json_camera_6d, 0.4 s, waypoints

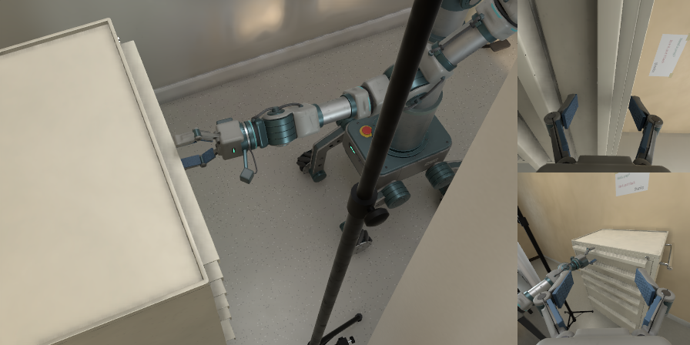R -11 -483 1214, -52 78 -34, -85 -42 31, 96. L -165 -40 1169, -96 26 -13, -1 -48 -87, 82. Camera 1080, -1 -48 -88
{"right": {"position": [-0.011, -0.483, 1.214], "rotation": [-0.099, -0.454, -0.886, -0.851, -0.423, 0.312], "gripper": 0.096}, "left": {"position": [-0.165, -0.040, 1.169], "rotation": [0.289, 0.836, -0.465, -0.008, -0.484, -0.875], "gripper": 0.082}}

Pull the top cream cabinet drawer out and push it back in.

{"right": {"position": [-0.010, -0.484, 1.214], "rotation": [-0.097, -0.454, -0.886, -0.851, -0.423, 0.310], "gripper": 0.096}, "left": {"position": [-0.090, -0.067, 1.182], "rotation": [0.289, 0.835, -0.469, -0.009, -0.487, -0.873], "gripper": 0.096}}
